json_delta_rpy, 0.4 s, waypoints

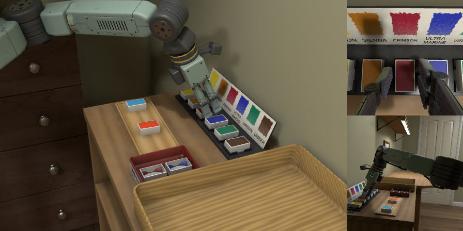R 836 126 863, 40 8 -91, 19 -98 0, 38. Camera 583 -707 1362, 17 83 -52, 98 -20 1

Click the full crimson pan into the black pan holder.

{"arm": {"position": {"x": -3.2, "y": -1.2, "z": 25.2}, "rotation": {"roll": 0.1, "pitch": 0.1, "yaw": 0.0}, "grip": 0.65}}
